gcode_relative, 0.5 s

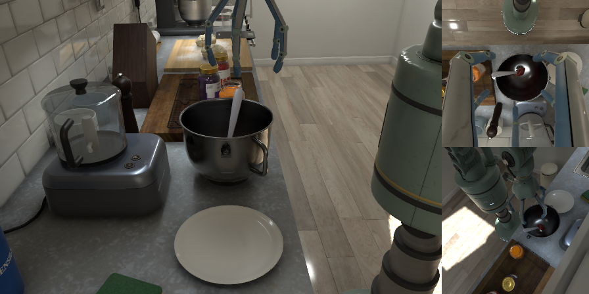R 363 279 272, 2 2 -100, 17 99 2, 134, tips 0 -78 192, 68 -22 192, 42 57 192, -42 57 192, -68 -22 192. Camera -150 862 507, 62 -60 -50, -71 -71 -2

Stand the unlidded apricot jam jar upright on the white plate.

G91 G1 X92.0 Y-66.8 Z-23.9 A0.5 B-0.8 C-8.5 S114.2
M100 (thumb) 0.0 5.3 0.0
M100 (index) -0.7 0.2 -0.1
M100 (middle) -0.9 -0.1 0.0
M100 (ring) 0.9 -0.1 0.0
M100 (little) 0.7 0.2 -0.1
